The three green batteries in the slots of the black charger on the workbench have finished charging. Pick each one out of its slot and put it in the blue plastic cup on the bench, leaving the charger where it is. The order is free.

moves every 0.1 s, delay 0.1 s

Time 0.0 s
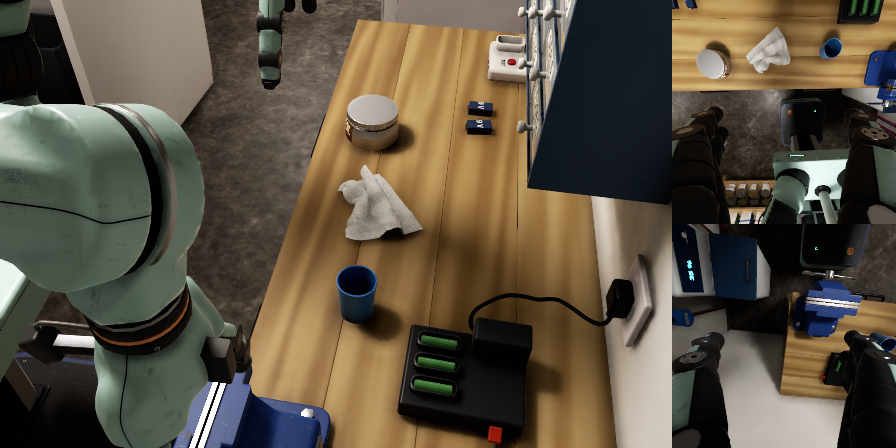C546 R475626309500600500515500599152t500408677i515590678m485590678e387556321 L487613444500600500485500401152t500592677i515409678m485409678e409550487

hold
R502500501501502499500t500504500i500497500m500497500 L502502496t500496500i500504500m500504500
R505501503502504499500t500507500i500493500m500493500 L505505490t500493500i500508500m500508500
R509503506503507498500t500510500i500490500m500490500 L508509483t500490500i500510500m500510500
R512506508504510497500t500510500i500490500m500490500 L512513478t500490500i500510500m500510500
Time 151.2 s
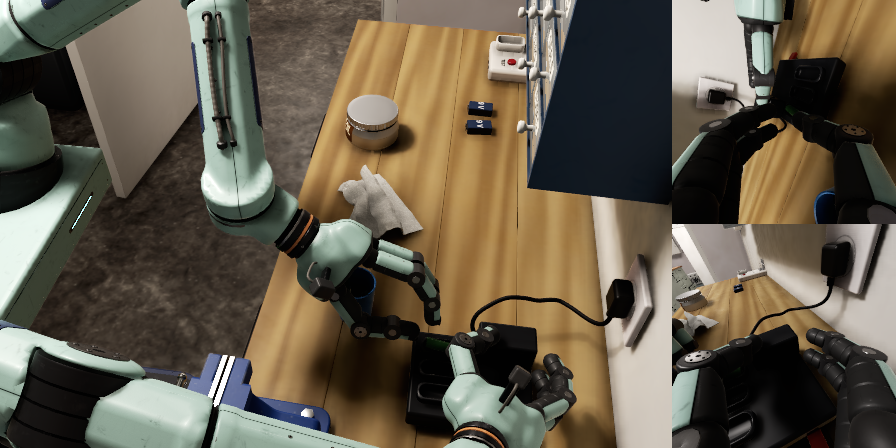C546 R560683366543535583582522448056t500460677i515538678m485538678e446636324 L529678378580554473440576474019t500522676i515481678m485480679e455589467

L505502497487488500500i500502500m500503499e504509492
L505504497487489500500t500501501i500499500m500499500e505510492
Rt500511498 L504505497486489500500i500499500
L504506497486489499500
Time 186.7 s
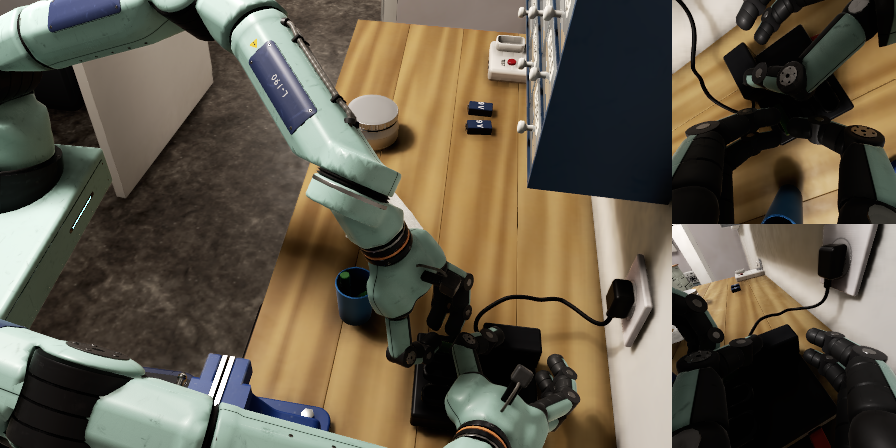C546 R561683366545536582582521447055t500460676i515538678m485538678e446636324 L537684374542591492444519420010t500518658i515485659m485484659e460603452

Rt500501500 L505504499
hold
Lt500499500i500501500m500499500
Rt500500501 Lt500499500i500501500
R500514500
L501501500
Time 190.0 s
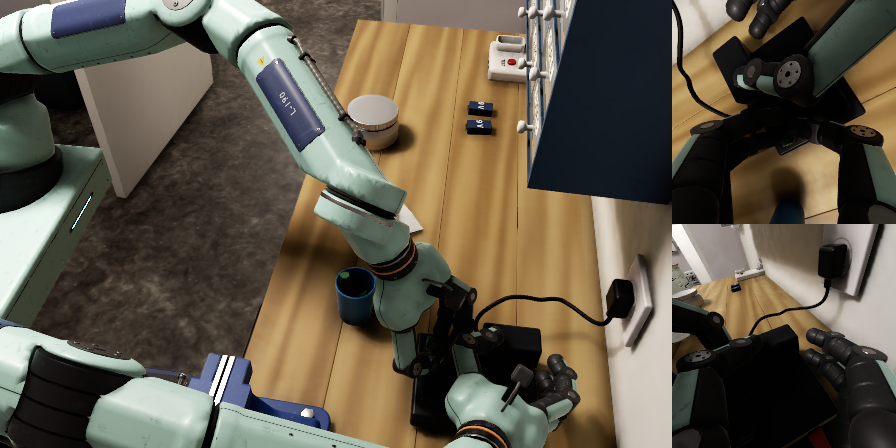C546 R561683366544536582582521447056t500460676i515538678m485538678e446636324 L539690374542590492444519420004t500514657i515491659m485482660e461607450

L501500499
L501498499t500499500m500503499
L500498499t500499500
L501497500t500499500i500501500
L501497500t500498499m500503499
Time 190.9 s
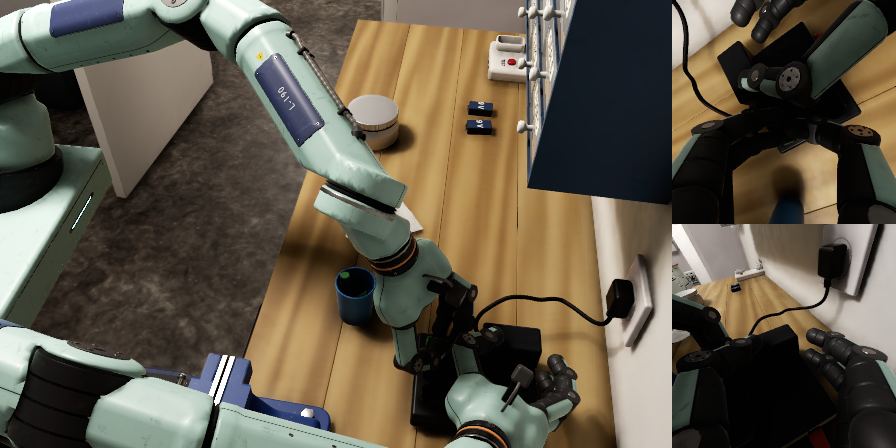C546 R561683366544536582582521447056t500460677i515538678m485538678e446636324 L539688374542591492444519420000t500511657i515492659m485486659e460606450

Lt500499502i500500501m500501501
Lt500498503m500503502
Lt500499502m500503502
Lm500504501
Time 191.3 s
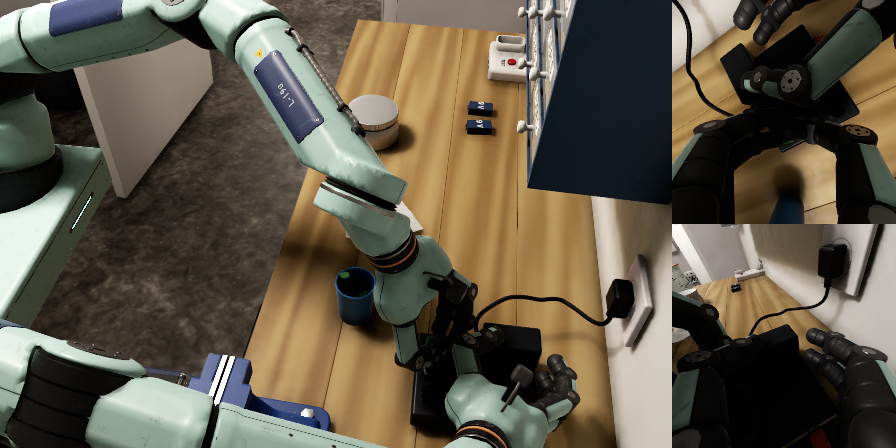C546 R561683366544536582582521447056t500460677i515538678m485538678e446636324 L539687374542591492444519420000t500509658i515493659m485488659e460605450

Li500501500m500500499
R501501500500500500500 Lt500497498i500503499m500501499
Lt500496497i500504498m500502498
hold
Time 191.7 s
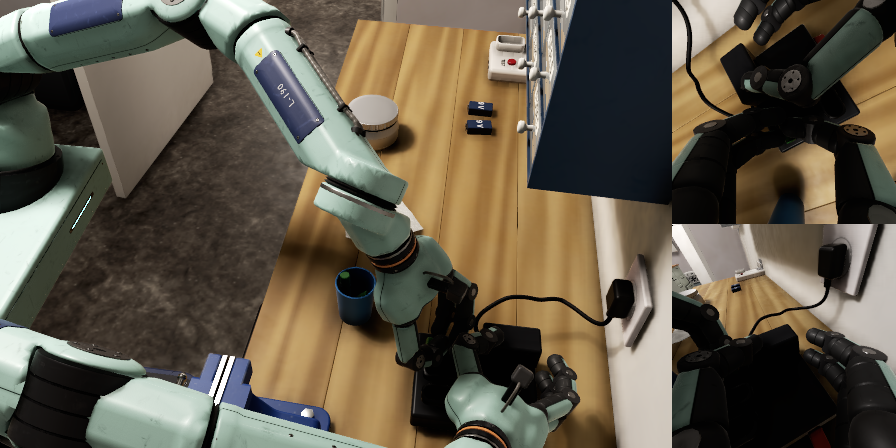C546 R561683366544536582582522447056t500460677i515538678m485538678e446636324 L539687374542591492444519420000t500508658i515494660m485491659e460605450

Lt500498499i500502499m500501499
Lt500498499i500502499m500501500
Lt500499500i500501500m500500501
Lt500500501m500499501
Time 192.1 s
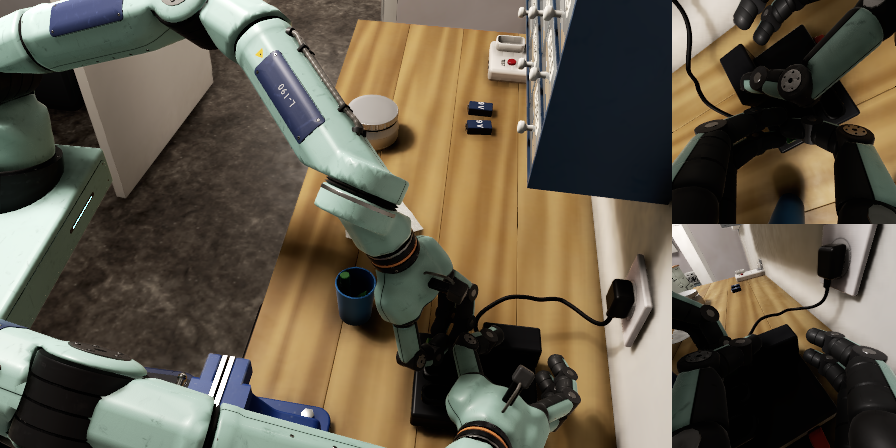C546 R561683366544536582582521447057t500459677i515538678m485538678e446636324 L539687374542591492444519420000t500507657i515494659m485492659e460605450

R500503501t500501500 L498499501t500503500i500498500m500497500
R499506501499500500500 L496499502t500509501i500492500m500493500
R499508501498500499500t500501499 L496499502t500513502i500490500m500490501
R499510501497500499500 L497501502t500511501i500488501
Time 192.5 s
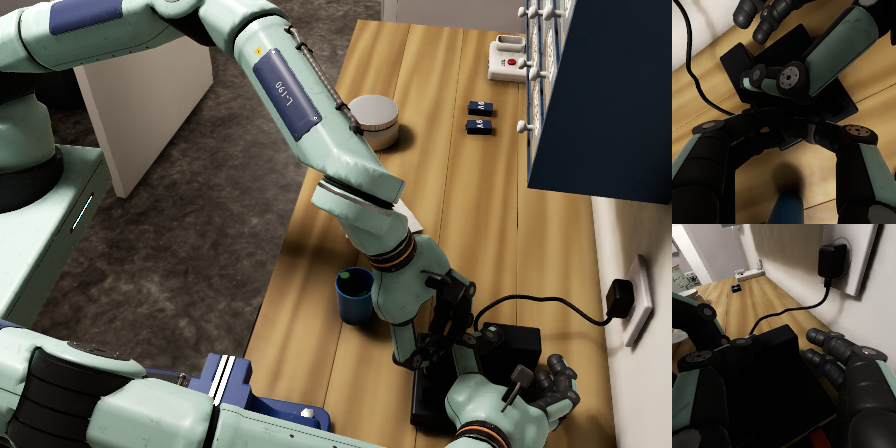C546 R561683366544536582582521447056t500460677i515538678m485538678e446636324 L538686374542590492444519420001t500512658i515490660m485488659e460604451

R499512501 L498504501
R499513501497499500500 L500507500
L501509500
L501510500
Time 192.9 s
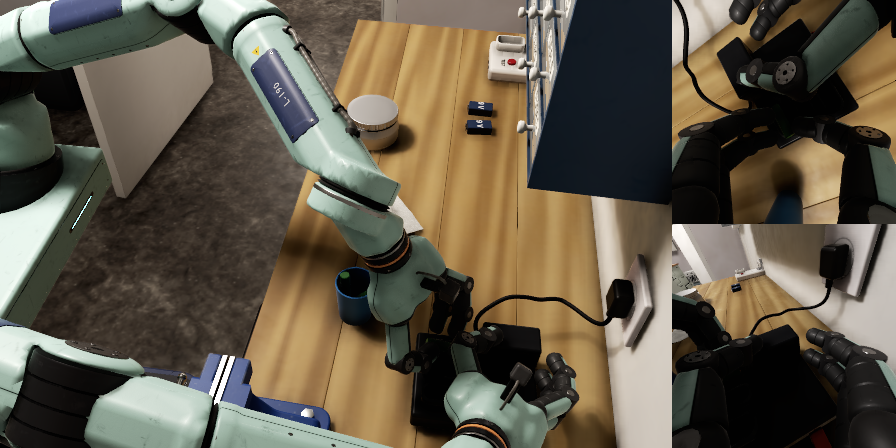C546 R561683366544536582582521447055t500461676i515538678m485538678e446635324 L537688375542590492444519420017t500521659i515481661m485481661e460604452

Rt500499501 L500508500
L500506500
L501506500
Rt500499501
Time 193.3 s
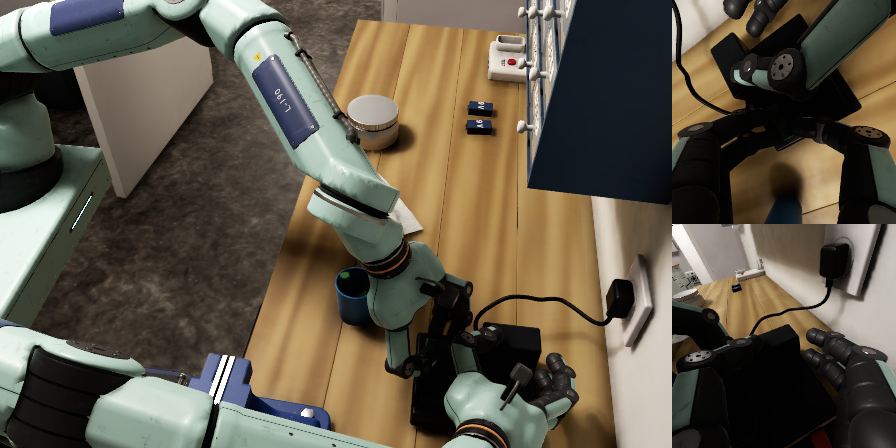C546 R561683366544536582582521447055t500461676i515538678m485538678e446636324 L537690374542590492444519420016t500520658i515480661m485481661e460605452

Lt500499501i500502499
R500513500t500498501 Lt500496501i500506499
Lm500501500
Lt500497501i500505500
Lt500498501i500505500
